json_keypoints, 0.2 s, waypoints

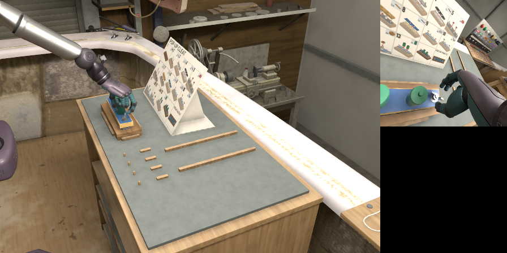R 552 82 123, 0 0 -100, 86 -52 0, 36, tips 15 21 125, 23 72 125, 6 72 125, -10 40 66, -22 39 60. Base. Camera 266 -1140 792, 36 77 -52, 91 -42 0
{"arm": {"points": [551.5, 82.1, 242.9, 528.0, 97.0, 122.9, 575.9, 67.9, 122.9], "thumb": [15.1, 21.0, 124.7], "index": [23.5, 71.8, 125.3], "middle": [5.8, 72.1, 125.5], "ring": [-9.6, 40.2, 66.0], "little": [-21.6, 39.2, 60.0]}, "base": [0.0, 0.0, 0.000]}

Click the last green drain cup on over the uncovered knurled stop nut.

{"arm": {"points": [551.2, 81.9, 227.9, 527.8, 96.6, 107.8, 576.0, 68.3, 108.0], "thumb": [15.4, 21.3, 124.9], "index": [23.3, 72.4, 126.0], "middle": [5.8, 72.4, 125.5], "ring": [-9.7, 40.4, 65.8], "little": [-20.8, 38.8, 59.6]}, "base": [0.0, -0.3, 0.000]}
